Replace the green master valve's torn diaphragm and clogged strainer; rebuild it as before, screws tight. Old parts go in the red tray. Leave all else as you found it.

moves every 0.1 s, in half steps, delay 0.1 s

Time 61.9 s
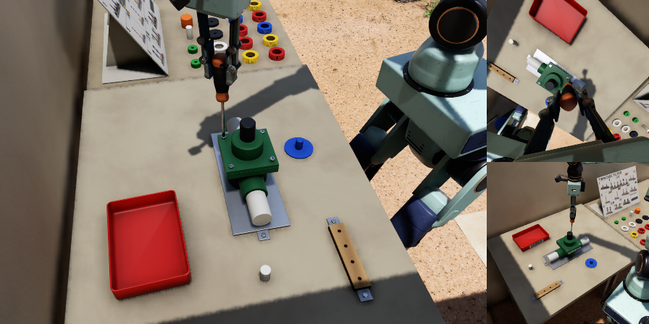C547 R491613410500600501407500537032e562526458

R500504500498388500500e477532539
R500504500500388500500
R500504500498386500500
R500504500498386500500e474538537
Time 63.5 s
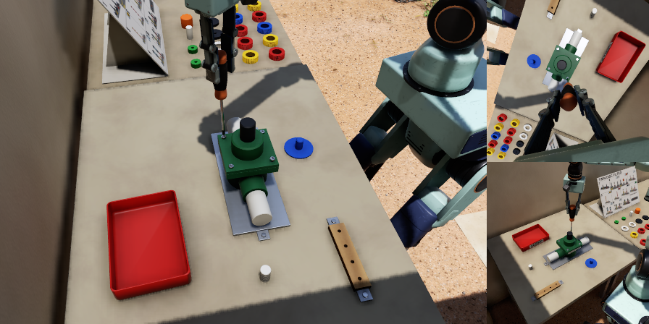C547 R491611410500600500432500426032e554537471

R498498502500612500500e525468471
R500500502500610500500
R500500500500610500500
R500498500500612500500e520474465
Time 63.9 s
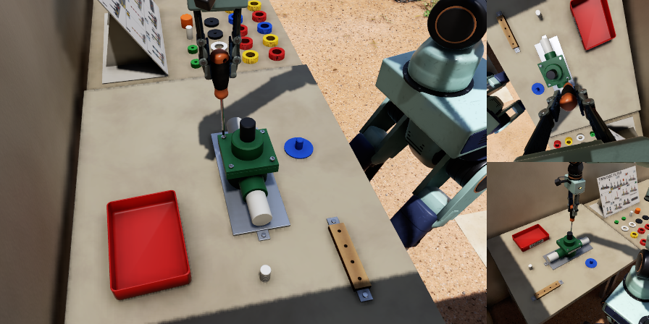C547 R491611410500600500400500501032e559530464

R500498500500612500500
R500500502500612500500
R500500500500610500500
R500500502500610498500e513488472
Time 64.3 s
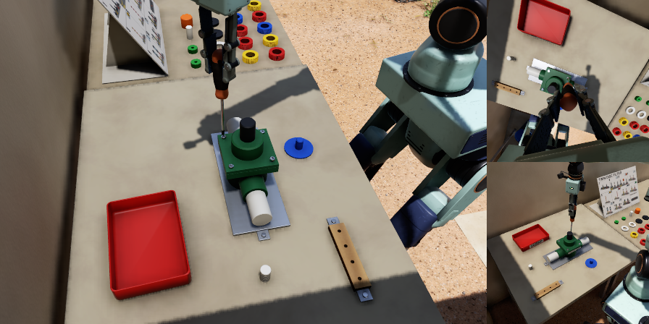C547 R491611410499600500433500575032e564524456

R500500502500612498500
R500500502500612500500
R502498500502610500500e511488476
R502500500502610500500
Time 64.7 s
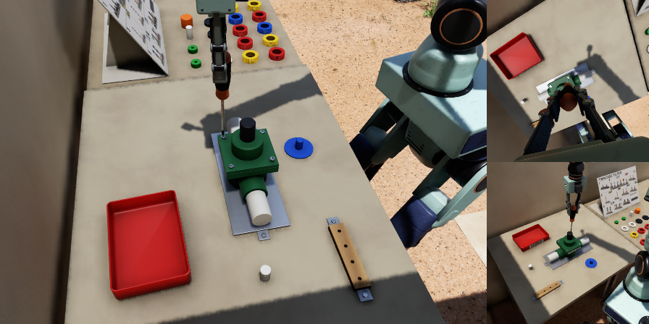C547 R491611411500600499511501599032e567521450

R500500500500610500500
R500500500500610500500
R502498500500612500500e508496483
R502500500500610500500
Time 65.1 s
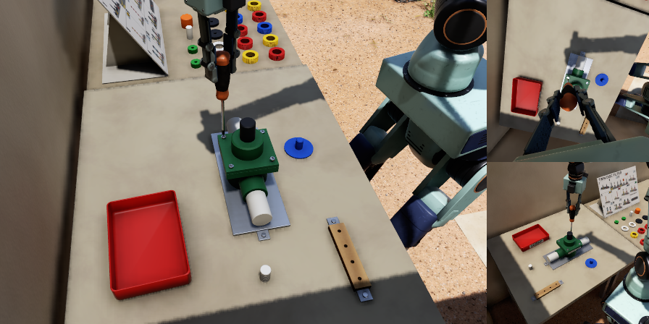C547 R491611411500600500574500567032e569519444

R502500500500610500500
R500500500500612500500
R500500500500610500500
R500500500502604500500
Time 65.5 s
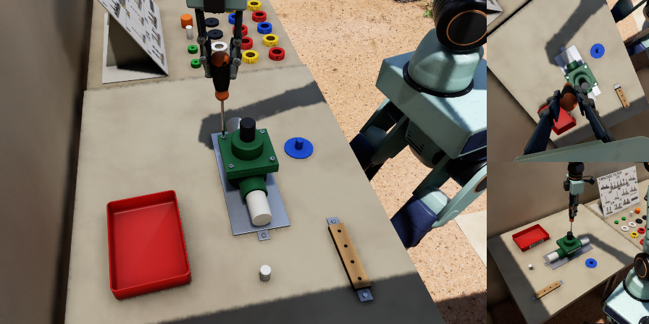C547 R491611411499600500598501480032e570518440

R500498498502566500500
R500498500500524500500
R500500502
hold
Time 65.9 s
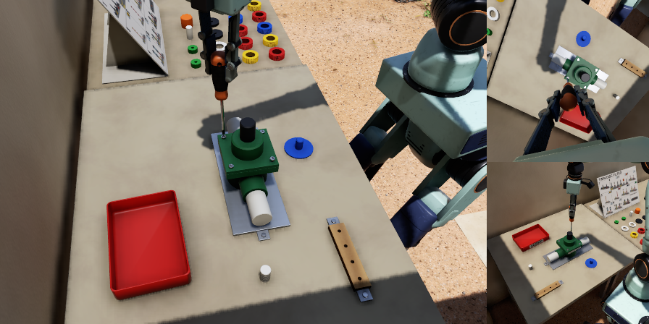C547 R491611410500600500582500443032e571518438

R500502498
R500510498e495502507
R500518500500492500500
R500514502500454500500
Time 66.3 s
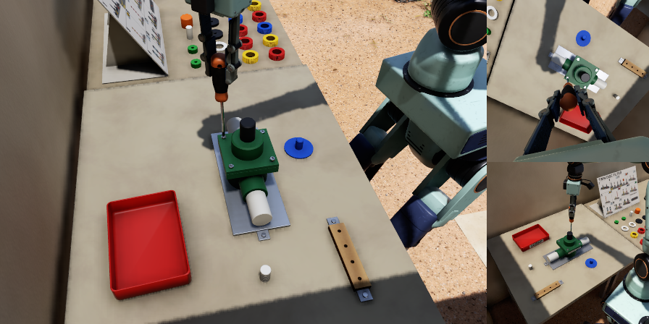C547 R491612410500600500583500444032e571518438

R502510502500412500500
R500508500500392500500
R500508502500388498500e489508522
R498506500500388498500e487508526
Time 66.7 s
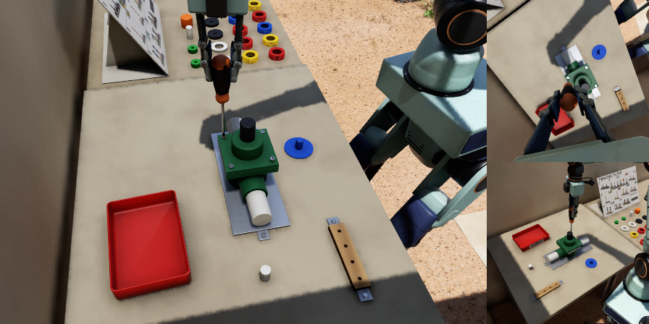C547 R491613410499600500600501504032e570518440

R498506502500388498500
R498506502500388500500
R498506500500386500500e489508526
R498506500500386500500
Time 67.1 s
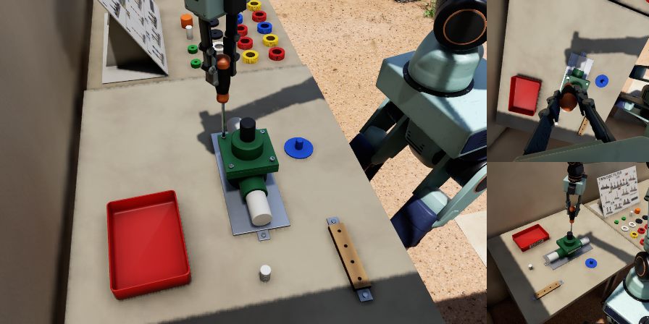C547 R491613410500600500572500569032e568520445

R498506500500388500500
R500506500498388500500e487512530
R500506500500386500500
R498506500500386500500
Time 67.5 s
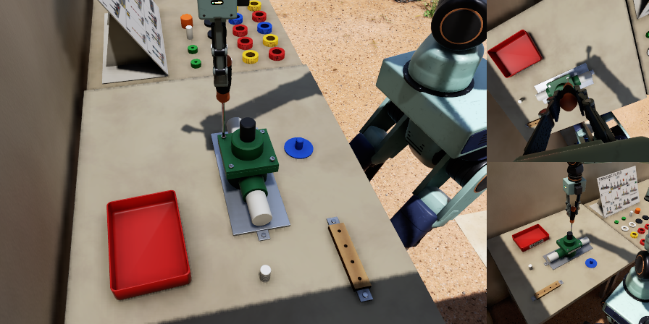C547 R491613410500600500497500600032e565522450

R498506500500386500500e482518534
R498506500498388500500
R498506500498386500500
R500506500500388500500e480526537
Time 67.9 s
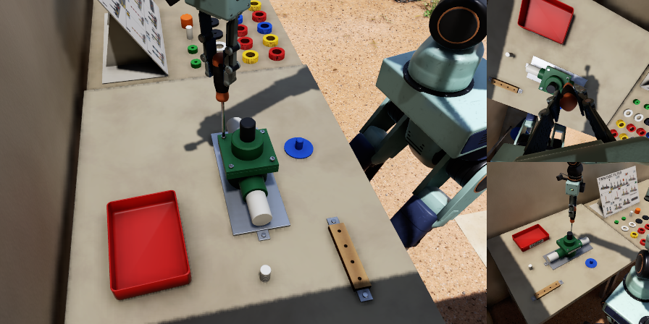C547 R491613410500600500423500564032e562525457

R500506500500388500500
R500506500498388500500
R500504500498386500500e477532539
R500504500498388500500
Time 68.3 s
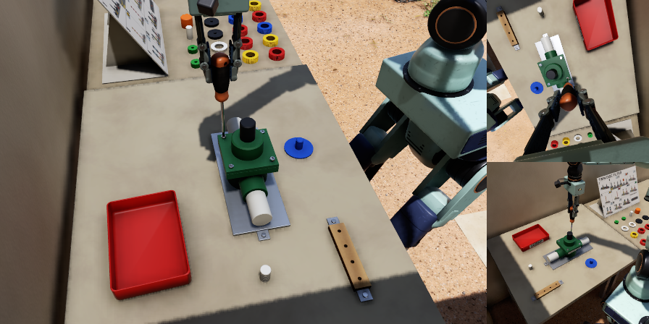C547 R491613410500600500403500476032e558530464

R498504500498388500500
R500504500498388500500e474540533
R500504500498396500500
R500504500498432500500
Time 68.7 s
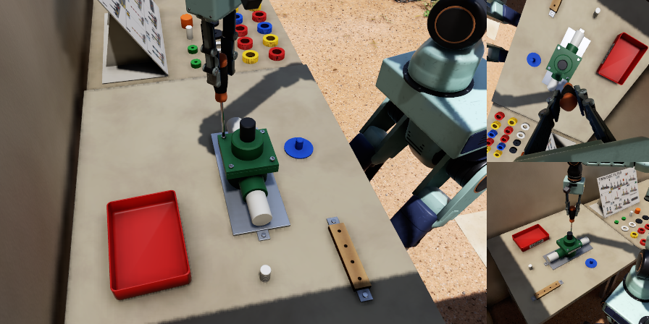C547 R491613410500600501451501413032e553538471

hold
hold
hold
R500496498
R500488498498506500500
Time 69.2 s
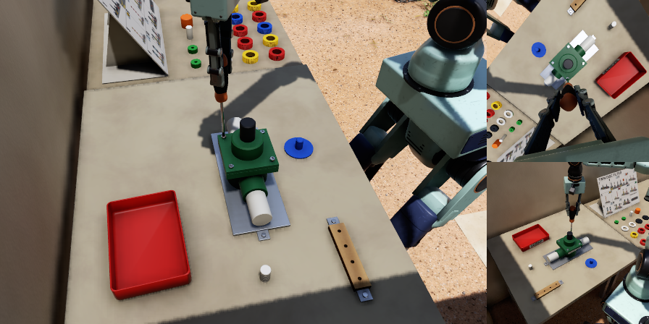C547 R491613410500600500470500405032e551541473

R500486498500546500500
R498494500500588500500e518470480
R498498500500606500500
R498500502500610500500
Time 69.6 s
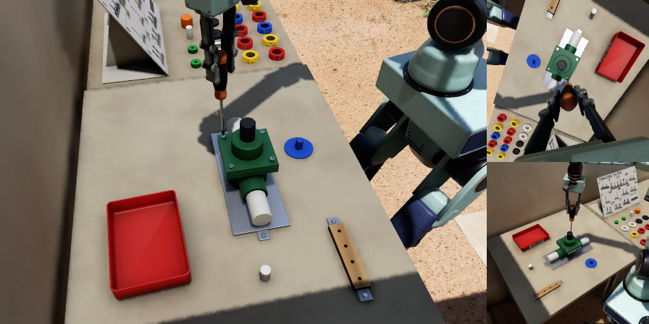C547 R491611410500600500432500426032e554537471

R500498500500612500500e524468467
R500498500500612500500
R500500502500612500500
R500500500500610500500e518476468
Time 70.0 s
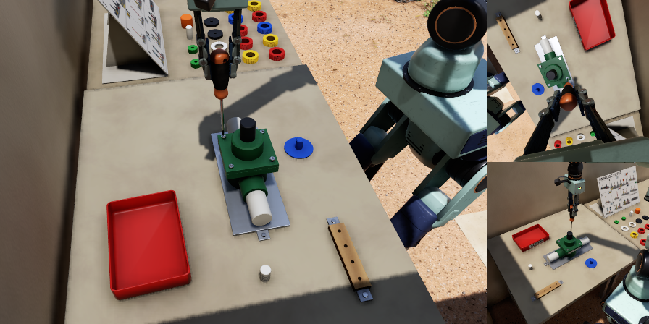C547 R491611410500600500400500501032e559530464

R500500500500610500500
R498500502500610498500
R500498502500612498500
R500498500502610500500e514484470
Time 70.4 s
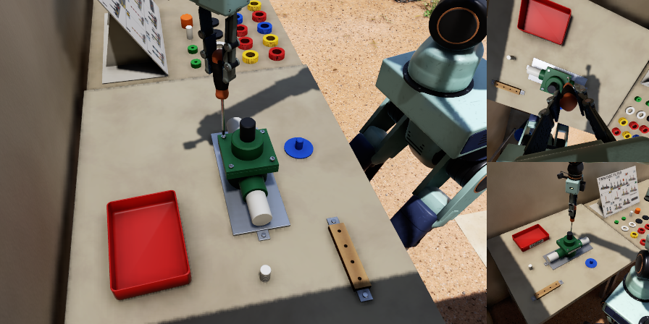C547 R490611410500600500433500575032e563525456

R500500500502610500500
R500500502500612500500
R500500502500612500500e515488476
R502500500500612500500
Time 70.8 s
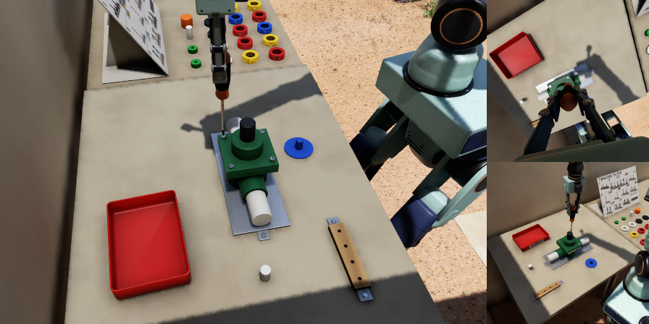C547 R490611410500600500510500599032e566521450

R502500500500612500500
R502498500500612500500e510494481
R502498500502612500500
R500500500502610500500
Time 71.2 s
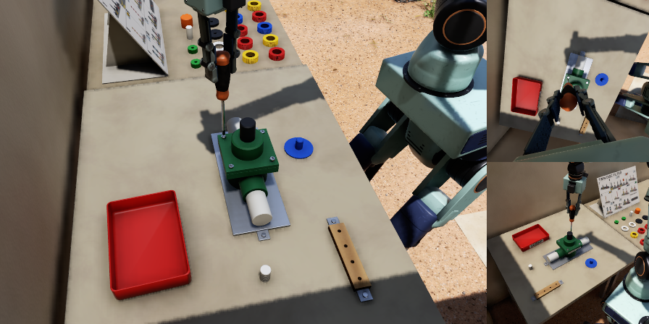C547 R491611410500600500581500559032e569519445

R500500498500612500500
R502500500500612500500
R502500500500612500500e506496487
R500500500500604500500
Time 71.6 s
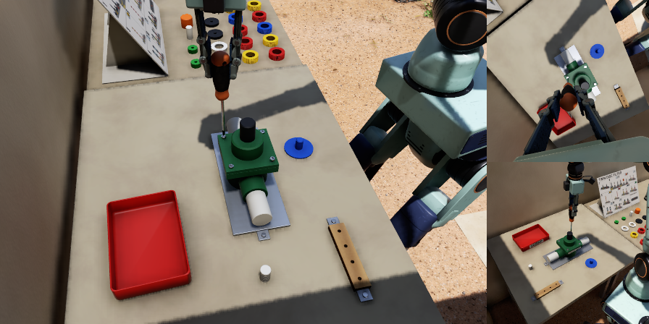C547 R491611410500600500598500480032e570518440

R500500500500564500500
R500500500500522500500
hold
R500500500500500500500
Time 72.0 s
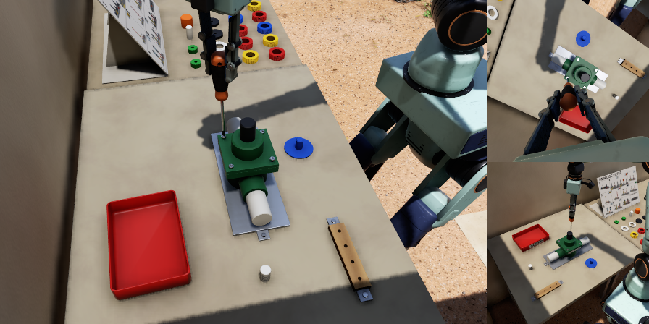C547 R491611410500600500583500444032e571518439

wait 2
R502508500502502500500
R502516500502494502500
R500514500500454502500
R500508502500412500500
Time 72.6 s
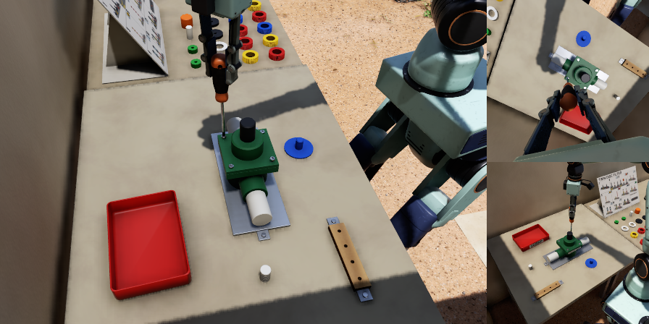C547 R491612410499600501583501445032e571518438

R498506502500392498500e489506522
R498506500500388498500
R498506502500388500500
R500506500500388500500
